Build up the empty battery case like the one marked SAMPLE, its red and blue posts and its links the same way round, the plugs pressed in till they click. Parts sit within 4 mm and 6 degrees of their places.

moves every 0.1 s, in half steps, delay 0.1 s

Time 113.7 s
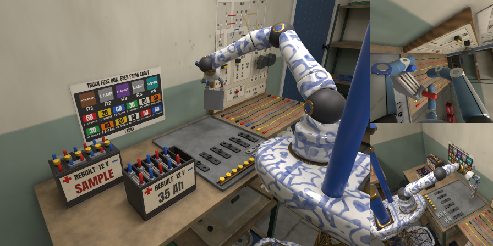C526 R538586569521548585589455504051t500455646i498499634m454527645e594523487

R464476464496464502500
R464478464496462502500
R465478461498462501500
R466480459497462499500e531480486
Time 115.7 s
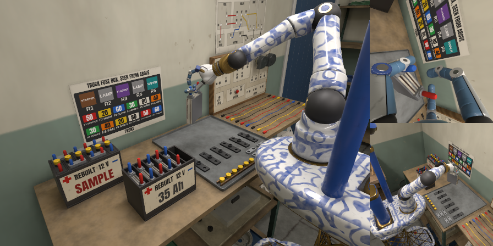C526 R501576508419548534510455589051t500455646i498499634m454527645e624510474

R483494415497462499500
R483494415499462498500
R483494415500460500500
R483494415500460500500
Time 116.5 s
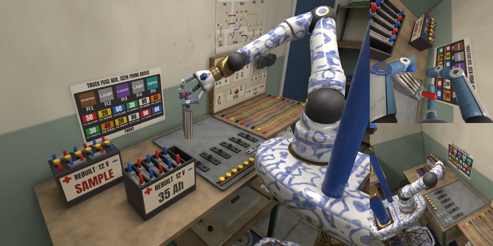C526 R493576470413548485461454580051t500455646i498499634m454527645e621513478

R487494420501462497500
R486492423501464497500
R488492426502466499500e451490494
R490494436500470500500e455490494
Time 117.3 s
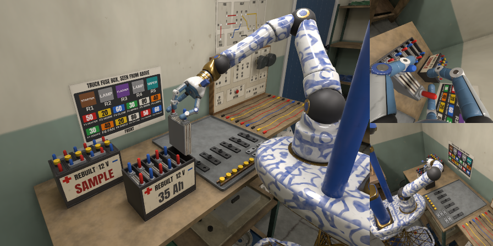C526 R488577439430548447428454553051t500455646i498499634m454527645e605514481

R501494488e488494492
R502494495504498498500e494492492
R504494498505498497500e496492491
Re498492490
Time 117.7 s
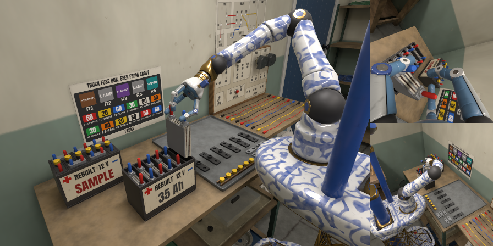C526 R487577436433548443426455549051t500455646i498499634m454527645e603514481

hold
hold
R503492501504500498500
hold
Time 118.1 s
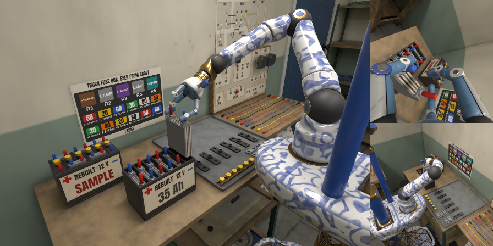C526 R487577435434549443425454548051t500455646i498499634m454527645e603514481

R504496498
R504500500
R504506500504500498500
R504510498504498500500
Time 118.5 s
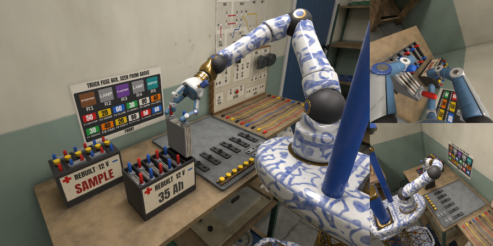C526 R487577435434549444425454548051t500455646i498499634m454527645e603514481

R504512498
R504512500
R504510500504500498500
R503506501
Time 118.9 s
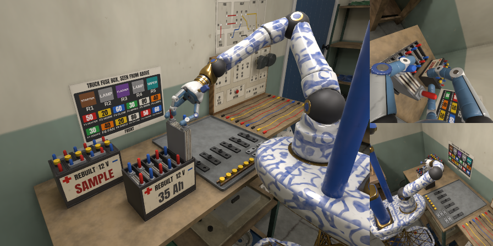C526 R487581435434550443425453547051t500455646i498499634m454527645e602516483

R503502501
hold
hold
hold
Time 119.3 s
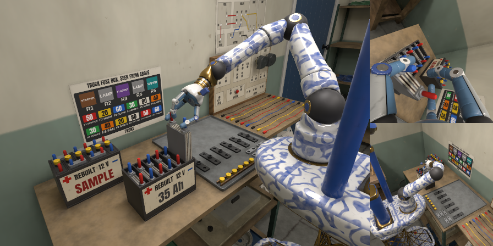C526 R487583435434550444425453546051t500455646i498499634m454527645e601517483

hold
hold
R504492500
Rt500525493m529476494
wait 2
R503520501
R503548503
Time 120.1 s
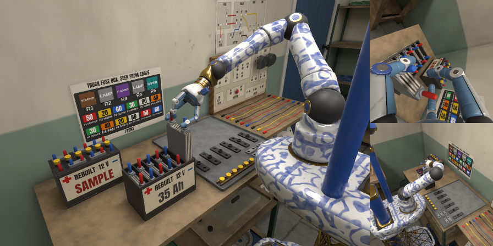C526 R488583435434550444425453546051t500456645i498499634m454527645e601517483

R503568503
R503578503
R503584501
R503582503t500523495m531481494
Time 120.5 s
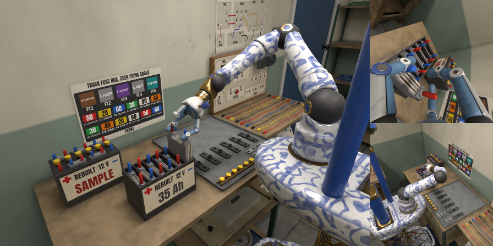C526 R488598435434550443425453546050t500456645i498499634m454528645e598528491

R505568502
R505554502
R503536501
R501522502
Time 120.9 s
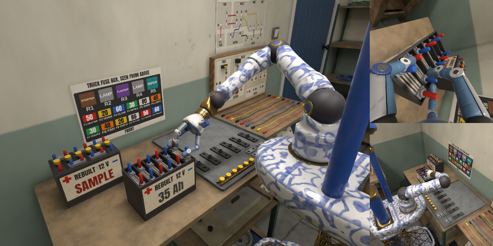C526 R488615435434549443425454546050t500456645i498499634m456530645e594542497

R503508501m528478495
hold
hold
hold
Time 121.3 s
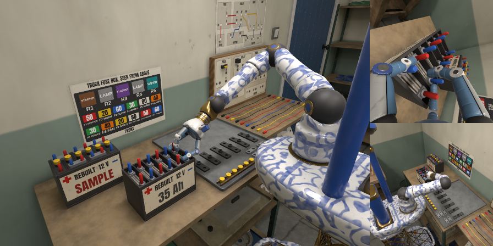C526 R488618435435550443424454547049t500458645i498499634m457531645e593545497

R501498502503500503500t500510498m514488499
R501496502t500499500m501500501
R499494503i501501500m500500501
R501492502t500499500i502501500m501500500
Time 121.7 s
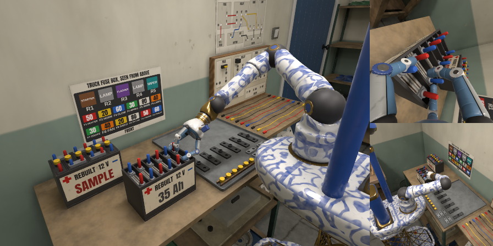C526 R488618435434549443425454547051t500458645i498499634m455533645e594546498

R503490501t500499500m501499500
R503488501t500499500i503502501m500499500
R502486499t500492501i517510507m494500501
R500484500t500485501i531518511m487502501
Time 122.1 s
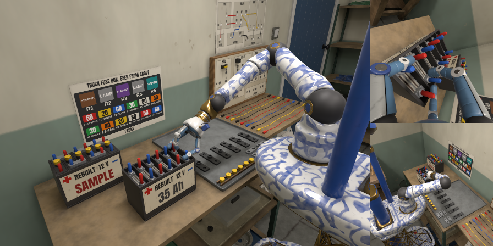C526 R488616435434550444425453546054t500454645i500500634m454534645e594544497

R500478500t500478501i541523511m481505501
R500470500i541523506m480506499
R502462499t500493500i530517502m491502500
R502456499t500501500m501499500
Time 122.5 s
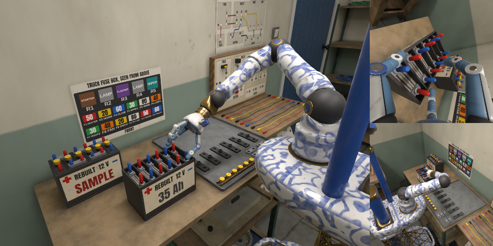C526 R488611435434550444425453546109t500433647i538522647m435538646e595539496

R500454500t500504500m506497501
R499456498i503502500m506497501
R499474498m505497500
Rm504497500
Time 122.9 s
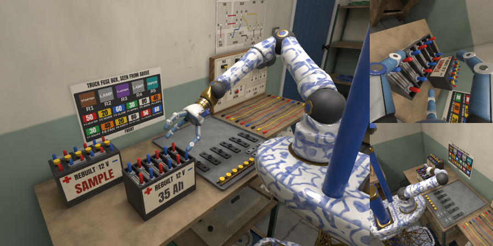C526 R488603435434550444425453546120t500434647i555532647m436537646e597531492

Rm504498500
Rm504498500
hold
hold
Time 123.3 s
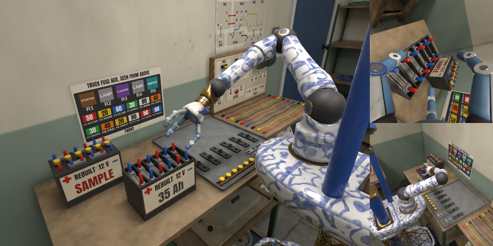C526 R488601435434550444425453546115t500435647i556532647m443533647e597530492

hold
R499500503
hold
R500500500
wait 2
R509498514514492498500t500504500i496497500m505497500
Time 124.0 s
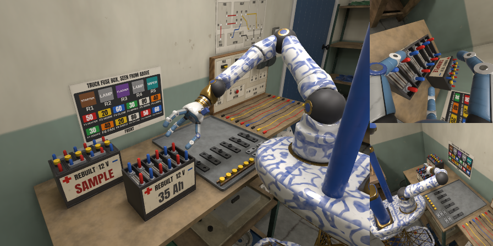C526 R488601435434550444425453546114t500435647i556532647m443533647e597531492

R521496530532486494500t500510500i491495500m510494500
R528496542546480490500t500510500i490494500m510494500e487394420
R533498547551474485500t500508500i490494500m510494500
R533496553554468484500t500505500i490494500m510494500
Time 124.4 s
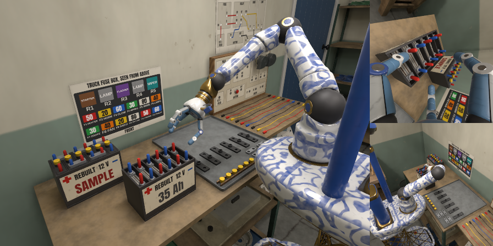C526 R492601441441563450420448529097t500443647i549528647m451528647e596517483

R535498552553466482500t500504500i490494500m510494500
R536510554552464478500t500505500i490494500m510494500
R533526553549464477500t500507500i489494500m510494500
R528552547541468479500t500511500i489494500m511494500
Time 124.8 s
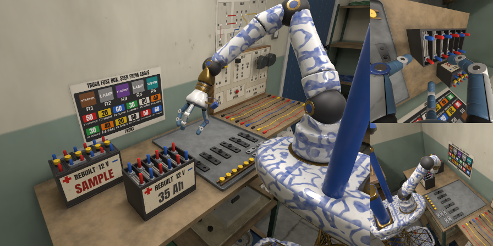C526 R500602453461586466411455488076t500449647i538522647m462522647e591503466

R525578539533470480500t500512500i489494500m511494500
R521590532527476481500t500512500i495497500m509495500
R518594529523480483500t500512500i495497500m505497500
R516596526519480485500t500506500i498499500m501499500
